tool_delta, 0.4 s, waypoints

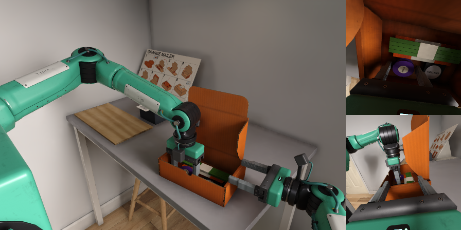R 180 444 533, -80 3 60, 60 0 80, 80. L 27 508 604, 0 100 1, 80 1 -59, 68. Base. Camera 525, -1 44 90, 100 2 0

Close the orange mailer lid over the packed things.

R492500499500497499501 L500502429500500513503 B500500500
